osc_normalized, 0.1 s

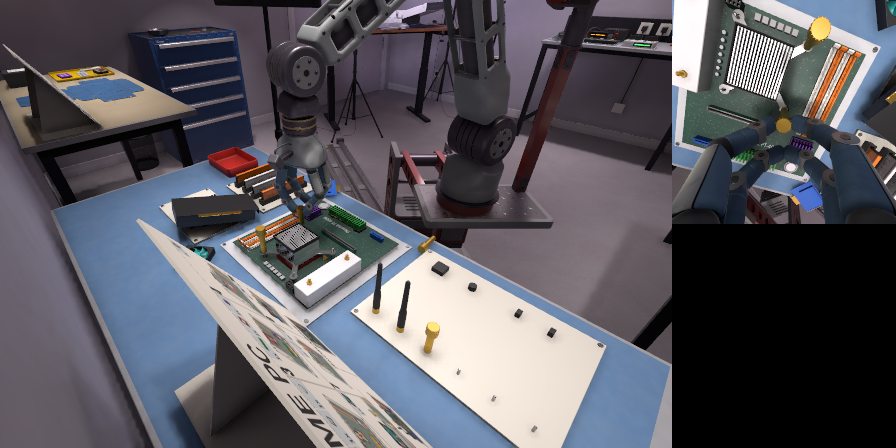R 589 -438 79, 1 0 -100, -42 -91 0, 12, tips 18 -14 146, 18 14 146, -18 5 143, -18 -6 143. Base. Camera 1159 -365 439, -81 -1 -59, -1 100 -1

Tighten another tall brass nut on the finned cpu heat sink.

[0.016, 0.017, 0.000, -0.005, 0.000, -0.318, 1.00, 0.000, 0.000, 0.000, 0.000, 0.000, 0.000, 0.000, 0.000, 0.000, 0.000, 0.000, 0.000, 0.000, 0.000, 0.000]
